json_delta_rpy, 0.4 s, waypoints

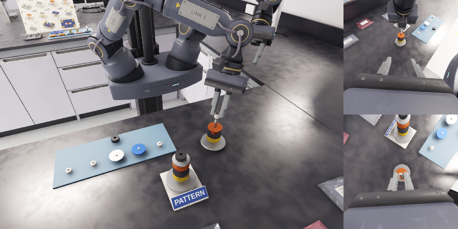R 551 48 138, 22 -30 -93, -80 -59 0, 16. L 416 236 219, 43 -61 -67, -82 -57 0, 53. Base. Camera 961 -252 528, -73 27 -63, 37 93 -3

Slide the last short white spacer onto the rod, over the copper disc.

{"right": {"position": {"x": -0.2, "y": -2.0, "z": 0.2}, "grip": 0.08}, "left": {"position": {"x": 0.2, "y": -0.1, "z": 0.0}, "rotation": {"roll": 0.1, "pitch": 0.0, "yaw": 0.0}}, "base": {"forward": -0.1, "left": -0.1, "turn_left": 0.0}}
